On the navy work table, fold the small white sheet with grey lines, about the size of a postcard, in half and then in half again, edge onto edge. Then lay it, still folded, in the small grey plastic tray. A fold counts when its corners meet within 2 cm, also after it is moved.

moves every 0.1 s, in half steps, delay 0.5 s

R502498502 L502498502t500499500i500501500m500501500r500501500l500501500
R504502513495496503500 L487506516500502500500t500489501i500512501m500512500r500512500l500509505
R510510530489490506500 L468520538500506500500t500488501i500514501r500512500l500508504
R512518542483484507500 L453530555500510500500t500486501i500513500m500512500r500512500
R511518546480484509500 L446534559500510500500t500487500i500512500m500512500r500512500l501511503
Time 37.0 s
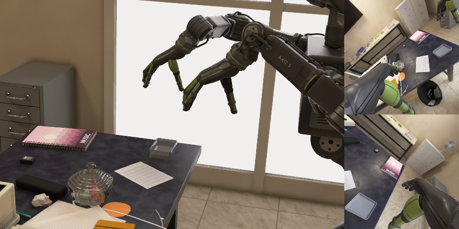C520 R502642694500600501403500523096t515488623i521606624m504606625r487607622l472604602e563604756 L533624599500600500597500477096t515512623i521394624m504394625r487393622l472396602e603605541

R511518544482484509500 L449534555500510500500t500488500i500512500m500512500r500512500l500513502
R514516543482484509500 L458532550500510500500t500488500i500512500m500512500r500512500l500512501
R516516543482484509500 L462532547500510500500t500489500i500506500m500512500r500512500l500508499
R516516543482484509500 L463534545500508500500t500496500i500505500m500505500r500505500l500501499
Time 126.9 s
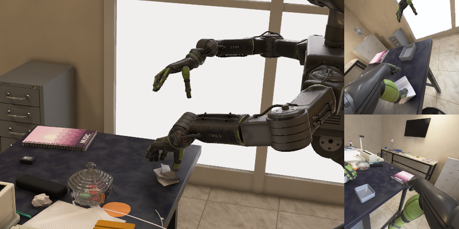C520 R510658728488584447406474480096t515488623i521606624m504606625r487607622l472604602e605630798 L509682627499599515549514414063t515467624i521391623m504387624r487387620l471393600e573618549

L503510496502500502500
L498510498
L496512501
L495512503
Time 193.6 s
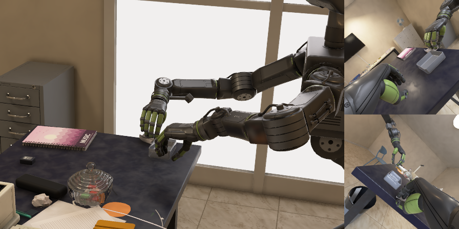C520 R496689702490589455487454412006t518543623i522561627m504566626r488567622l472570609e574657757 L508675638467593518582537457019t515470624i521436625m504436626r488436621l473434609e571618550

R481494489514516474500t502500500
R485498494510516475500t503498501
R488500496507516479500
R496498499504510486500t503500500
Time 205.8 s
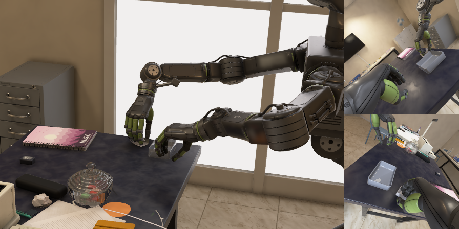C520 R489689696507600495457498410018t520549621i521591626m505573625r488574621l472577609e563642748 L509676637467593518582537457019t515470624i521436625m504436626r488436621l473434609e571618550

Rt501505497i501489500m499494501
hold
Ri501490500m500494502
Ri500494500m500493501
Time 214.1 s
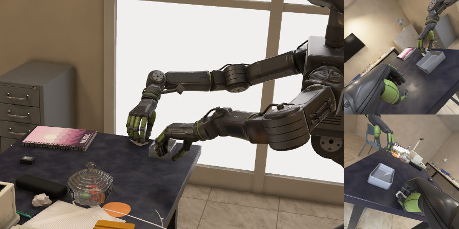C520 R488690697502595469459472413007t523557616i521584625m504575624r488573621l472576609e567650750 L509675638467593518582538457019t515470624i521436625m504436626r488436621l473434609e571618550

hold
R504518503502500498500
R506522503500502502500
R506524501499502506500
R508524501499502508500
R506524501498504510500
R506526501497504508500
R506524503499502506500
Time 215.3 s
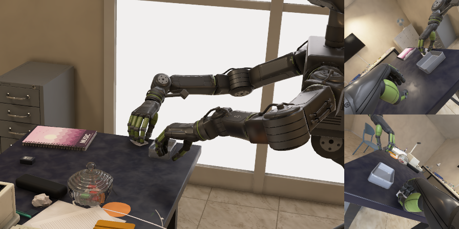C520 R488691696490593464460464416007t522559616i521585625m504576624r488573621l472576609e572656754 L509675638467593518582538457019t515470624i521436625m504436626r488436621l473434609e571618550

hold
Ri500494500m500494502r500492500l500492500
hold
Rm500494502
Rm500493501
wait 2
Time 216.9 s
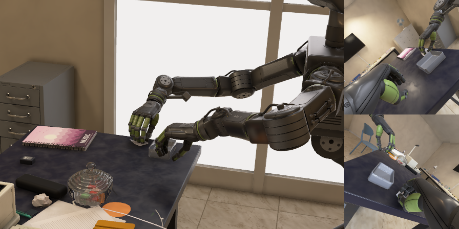C520 R488691696487592463461462416004t522557616i521580625m504573625r488568622l472568609e573657755 L509675638467593518582538457019t515470624i521436625m504436626r488436621l473434609e571618550

R483524489
R482524487
R484524487
R483524489
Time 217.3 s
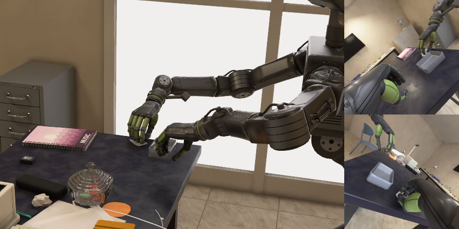C520 R487691695488592464461462416004t523557617i521580625m504571625r488566621l472568609e571655752 L509675638467593518582538457019t515470624i521436625m504436626r488436621l473434609e571618550

R487524492
R491524493
R494524497
R498522500
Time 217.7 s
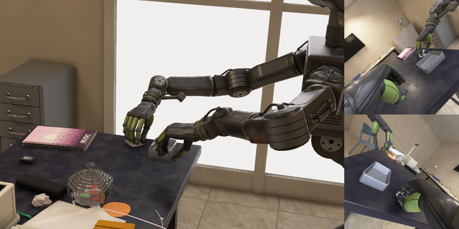C520 R483691692488592464461462416004t523557617i521580625m504571625r488566621l472568609e567652746 L509675638467593518582538457019t515470624i521436625m504436626r488436621l473434609e571618550

hold
hold
R504522503505502497500
R506522501516506504500
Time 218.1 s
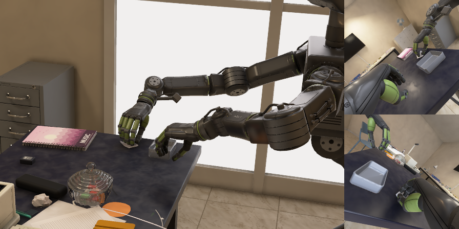C520 R480691690488592464461462416004t523557617i521580625m504571625r488565621l472568609e565649742 L509675638467593518582538457019t515470624i521436625m504436626r488436621l473434609e571618550

R506520499527510510500
R508520499529508511500
R506520501525506508500
R506520501523506508500
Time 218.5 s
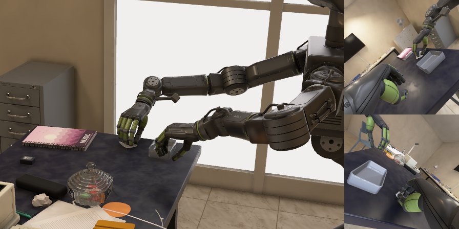C520 R479691690488592464461462416004t523557617i521580625m504571625r488565621l472568609e565649742 L509675638467593518582538457019t515470624i521436625m504436626r488436621l473434609e571618550

R506522501521506507500
R506522503522506514500
R506520503525506520500
R508522501529508525500i500496500
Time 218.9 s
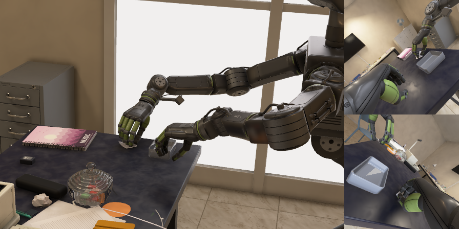C520 R479691690477595479459471413003t523557616i521580625m504572625r488565621l472568609e568652748 L509675638467593518582538457019t515470624i521436625m504436626r488436621l473434609e571618550

R506522501529508525500i501493500
R506524503529506523500i501491500
R506524503527506520500
R503524507521504511500i502491500
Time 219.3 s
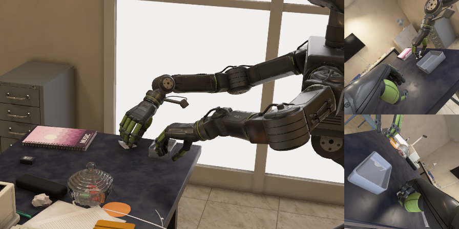C520 R480690689466594493458478412003t523558616i521582625m504571626r488565621l472568609e569652753 L509675638467593518582538457019t515470624i521436625m504436626r488436621l473434609e571618550

hold
Ri503491500
hold
R500526512505502497500i503491500
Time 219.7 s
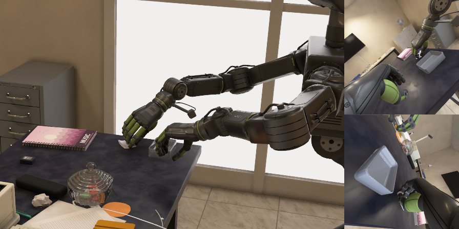C520 R480689689448585510459485410002t522558616i521581625m504569626r488565621l472568609e571654755 L509675638467593518582538457019t515470624i521436625m504436626r488436621l473434609e571618550

R504528513504504503500i503491500
R506530513502504510500
R506530511502504514500
R506528511502504512500i501490499
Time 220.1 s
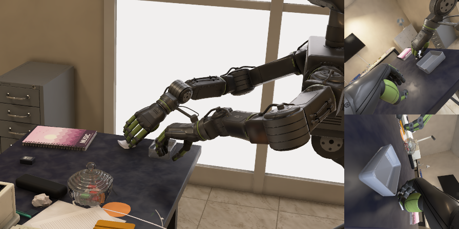C520 R480689688444581514459486410002t522557616i521580625m504569626r488565621l472568609e572654755 L509675638467593518582538457019t515470624i521436625m504436626r488436621l473434609e571618550

R504526511503504507500
Ri499490498
hold
Ri499490498
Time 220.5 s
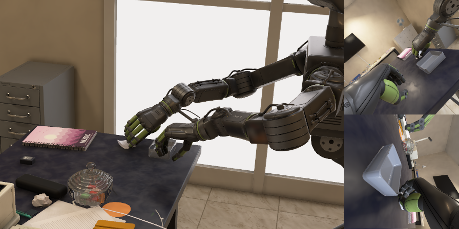C520 R481689688436576512459480411001t522558616i522580626m504569626r488565621l472568609e575659756 L509675638467593518582538457019t515470624i521436625m504436626r488436621l473434609e571618550

R501522508i499491499
Ri500492500
Ri502494501
Rt501498501i504496501
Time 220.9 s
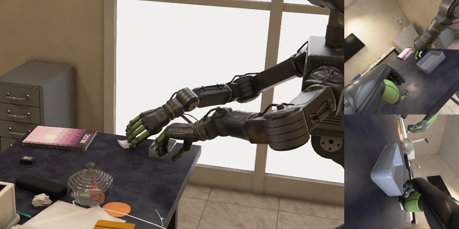C520 R481690689433573512459477412000t520559616i521578625m504569626r488565621l472568609e577662757 L509675638467593518582538457019t515470624i521436625m504436626r488436621l473434609e571618550

Rt500498502i504498501
Rt499498502i504500501
Rt498498501i505502500
Rt498499500i505504499
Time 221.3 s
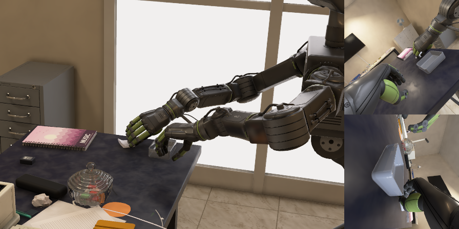C520 R481690689433573513459478411000t520558616i519577625m504568626r488565621l472568609e577662756 L509675638467593518582538457019t515470624i521436625m504436626r488436621l473434609e571618550

Rt498500499i505505499
Rt501501499i504504499
Rt503501499
R504520503t499482506i499490501m500504500r500507500l500506500
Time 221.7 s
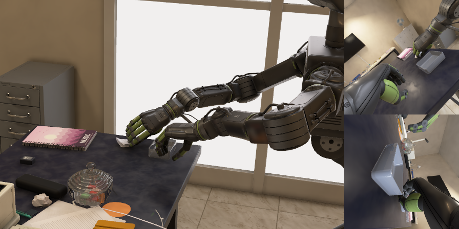C520 R481690689432572513459477412001t520557617i521578626m504568625r488565621l472568609e577662757 L509675638467593518582538457019t515470624i521436625m504436626r488436621l473434609e571618550

R504514501t495455508i499494502m500509500r500511500l500512500
R506506501t495449507r500510500
R503496507t499452504
R500484510501504494500t504462500i500501500
R497470508496510485500t507474499i500502500r500501500 L502498502
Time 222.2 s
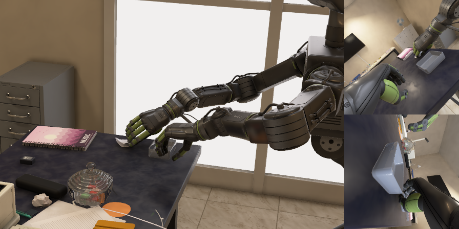C520 R481690690432573513459477412002t520557616i522580624m504568625r488566621l472568609e577662757 L509675638467593518582538457019t515470624i521436625m504436626r488436621l473434609e571618550

R495458503491516478500t507488499
R496456499488520476500t502508502
R496464499486520476500t499520502 L502498500
R495474503483522479500t499520502
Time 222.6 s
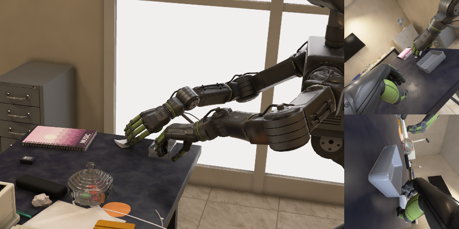C520 R481688689434573514458480411048t509512623i521575626m504576625r488577621l472579610e576660757 L508676637467593518582537457019t515470624i521436625m504436626r488436621l473434609e571618550

R495484503483522481500
R495490503483522481500
R495488503483522481500
R497490504483524481500
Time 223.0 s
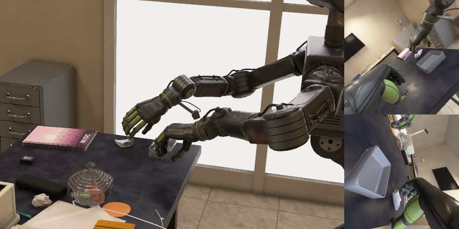C520 R480681689448584516445481419061t516500624i521576626m504576625r488577621l472579609e571655754 L508676637467593518582537457019t515470624i521436625m504436626r488436621l473434609e571618550

R495490503483524481500
R495490503481522481500
R495490505481522481500
R497490506483522481500
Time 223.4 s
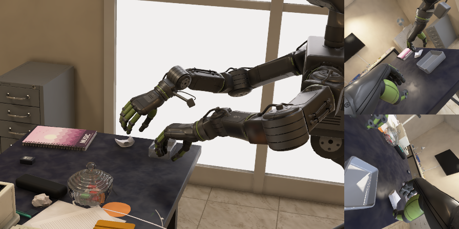C520 R479678690464592512430481431045t516516625i521576626m504577625r488577621l472579609e569653750 L508676638467593518582537457019t515470624i521436625m504436626r488436621l473434609e571618550

R497490506484520483500
R500492502490514488500
hold
hold
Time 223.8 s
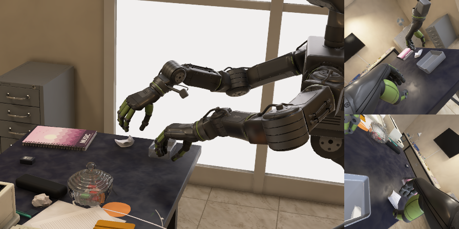C520 R479677690479598504417484447045t516516625i521576626m504577625r488577621l472579609e567652746 L508676637467593518582537457019t515470624i521436625m504436626r488436621l473434609e571618550

R502498502
hold
hold
R500506500502508510500t499505500i500495500m500495500r500495500l500496500
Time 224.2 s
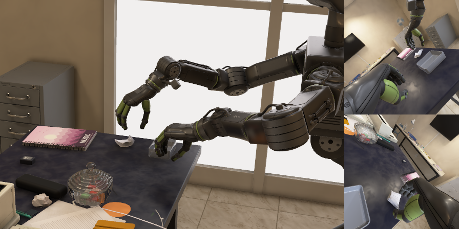C520 R478676690490599496409490459045t516516625i521576626m504577625r488577621l472579609e566650744 L508676638467593518582537457019t515470624i521436625m504436626r488436621l473434609e571618550

R498514498505518519500
R501520494505522521500l500496500
R499518494505520521500t500505499i500497499m500498499
R501524496504512513500t500501500i501500500m501500500
R502530498m500501500
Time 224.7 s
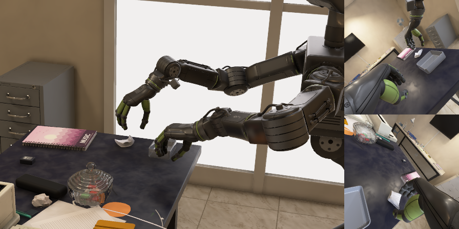C520 R478676690487599497409487461043t515517625i521575626m504576626r488576621l472579609e566651744 L508676638467593518582537457019t515470624i521436625m504436626r488436621l473434609e571618550

R502526502t500499500i500501500m500501500
R502516502
R502508502
R502504500
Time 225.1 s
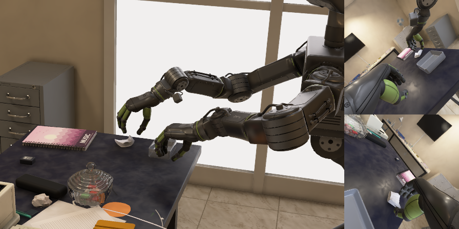C520 R477681689474597503407476473033t515523624i521570625m504571625r488572621l472575609e569658743 L508676638467593518582537457019t515470624i521436625m504436626r488436621l473434609e571618550

hold
hold
hold
R502500502t500512500i500489500m500489500r500488500l501489500
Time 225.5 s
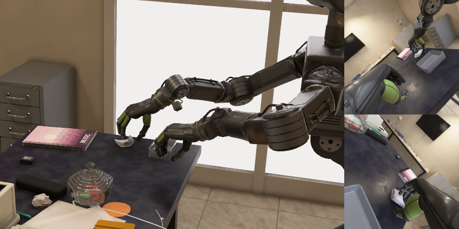C520 R477685689474597503407476473035t515522624i521571625m504572625r488572621l472575609e570660743 L508676638467593518582537457019t515470624i521436625m504436626r488436621l473434609e571618550

R502502502
Rt500512500i500488500m500488500r500488500l500488500
Rt500503499i500498500m500499500
Rt501507498i500496499m500499499r500495500l500494500
Rt500501500i500499500m500499500r500495500l500495500
